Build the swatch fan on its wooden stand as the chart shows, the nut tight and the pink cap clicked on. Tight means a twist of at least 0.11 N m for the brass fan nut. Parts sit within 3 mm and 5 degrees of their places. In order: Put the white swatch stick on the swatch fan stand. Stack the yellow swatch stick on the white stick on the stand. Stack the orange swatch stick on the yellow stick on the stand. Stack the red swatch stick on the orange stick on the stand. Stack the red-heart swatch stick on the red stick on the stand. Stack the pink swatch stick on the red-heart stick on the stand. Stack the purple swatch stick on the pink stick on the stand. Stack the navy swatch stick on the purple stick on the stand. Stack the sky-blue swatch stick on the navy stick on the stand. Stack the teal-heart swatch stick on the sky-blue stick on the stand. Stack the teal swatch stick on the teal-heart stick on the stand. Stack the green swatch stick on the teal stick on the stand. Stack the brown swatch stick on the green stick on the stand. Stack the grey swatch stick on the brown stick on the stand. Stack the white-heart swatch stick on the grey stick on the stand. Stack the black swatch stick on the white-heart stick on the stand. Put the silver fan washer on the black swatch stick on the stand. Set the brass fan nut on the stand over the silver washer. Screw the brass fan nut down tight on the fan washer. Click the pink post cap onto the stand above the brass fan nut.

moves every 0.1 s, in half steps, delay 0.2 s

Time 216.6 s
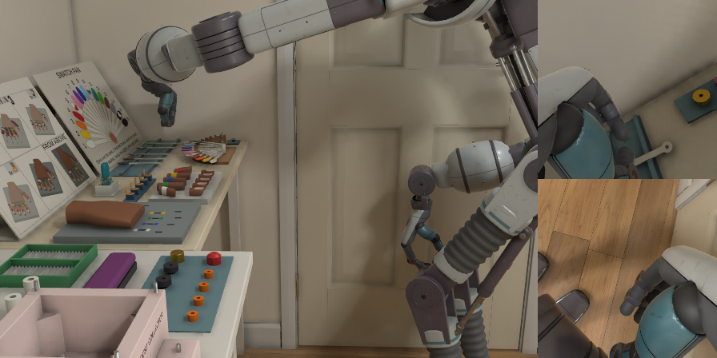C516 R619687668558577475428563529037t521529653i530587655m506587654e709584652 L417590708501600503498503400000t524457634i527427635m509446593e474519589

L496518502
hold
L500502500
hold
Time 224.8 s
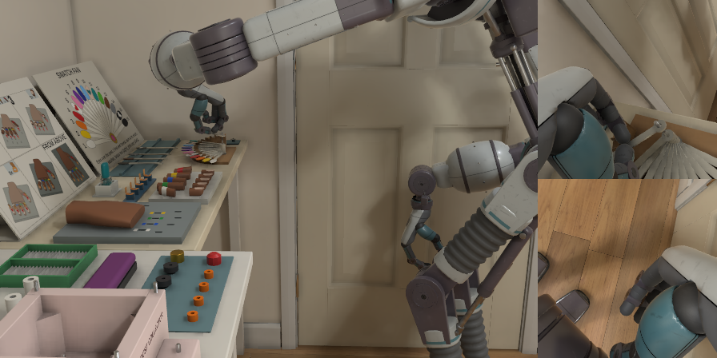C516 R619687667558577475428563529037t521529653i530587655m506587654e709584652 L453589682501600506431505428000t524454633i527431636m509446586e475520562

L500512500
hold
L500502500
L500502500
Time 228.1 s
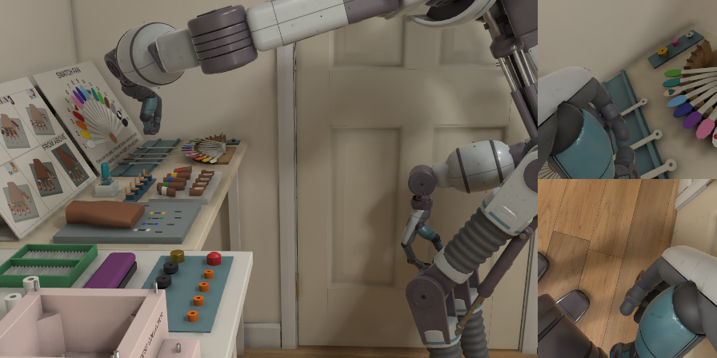C516 R619687667558577475428563529037t521529653i530587655m506587654e709584652 L413586663501600503499503400000t524457633i527427636m509445593e476514547

L493538496
L496518499
hold
hold
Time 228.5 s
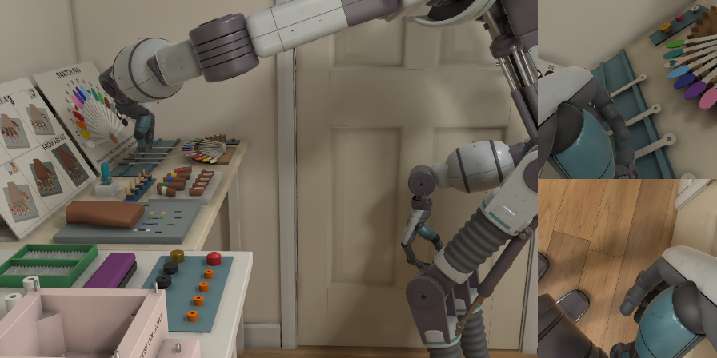C516 R619687668558577475428563529037t521529653i530587655m506587654e709584652 L409596661501600503501503400000t524457633i527427636m509445593e476518550

hold
L501506498500498500500
L501512498
L501516498
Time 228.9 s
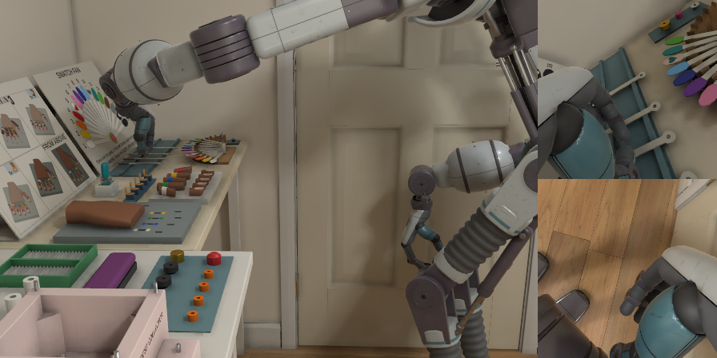C516 R619687668558577475428563529037t521529653i530587655m506587654e709584652 L409597661500600503501503400000t524457633i527427636m509445593e476518550

L500516500
L500514500
L500510500
L500506500
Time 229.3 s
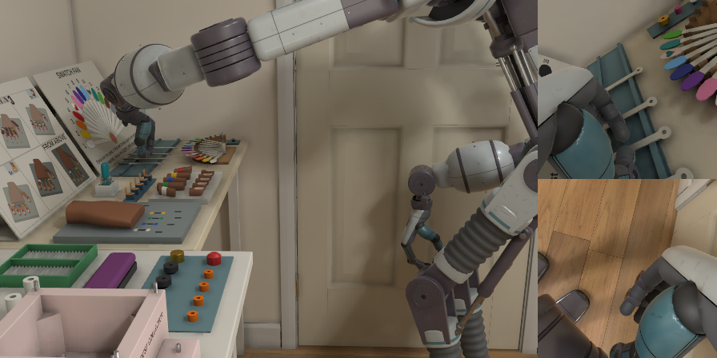C516 R619687668558577475428563529037t521529653i530587655m506587654e709584652 L409601661500600503502503400000t524457633i527427636m509445593e477520551

hold
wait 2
L500502500t500497500i500504500
Lt500495500i501505500
Li501505500
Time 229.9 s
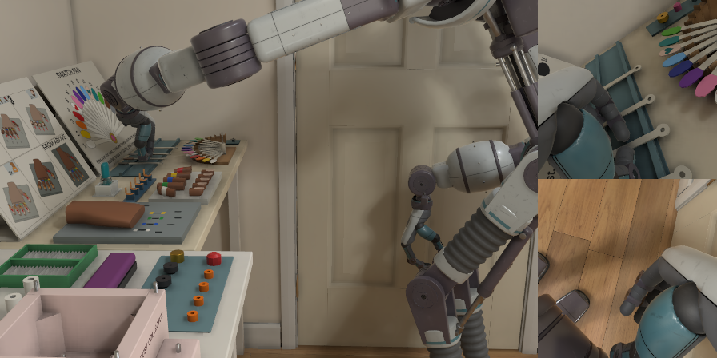C516 R619687668558577475428563529037t521529653i530587655m506587654e709584652 L409601661500600503502503400000t524457633i527427636m509445593e477520551

Lt500499500
Lt500499498i500503498m500500499
Lm500501496
Lt500497498i500503498
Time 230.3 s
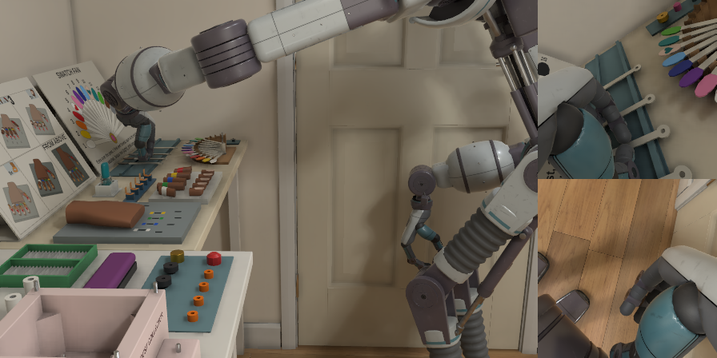C516 R619687668558577475428563529037t521529653i530587655m506587654e709584652 L409602661500600503502503400000t524454634i528430637m509445593e477520551

Lm500500496
Lm500500497
L500494500
L500482500
